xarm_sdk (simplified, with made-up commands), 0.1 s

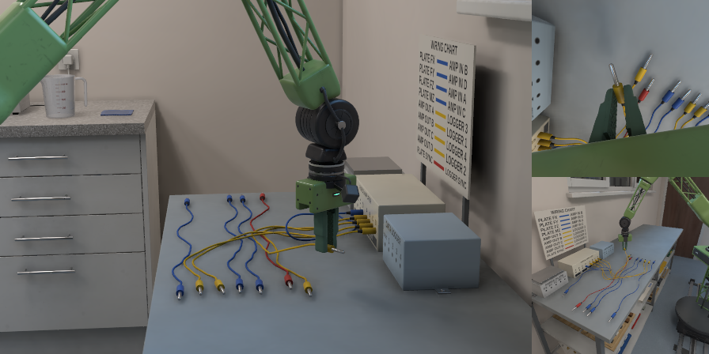R 781 -173 65, 0 0 -100, -100 -7 0, 13. Base. Camera -197 -1272 538, 59 77 -22, 79 -61 -1
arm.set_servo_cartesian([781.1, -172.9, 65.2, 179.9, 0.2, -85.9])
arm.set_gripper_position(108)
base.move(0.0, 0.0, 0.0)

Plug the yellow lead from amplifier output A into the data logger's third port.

arm.set_servo_cartesian([792.7, -175.8, 93.0, 179.9, 0.2, -72.4])
arm.set_gripper_position(0)
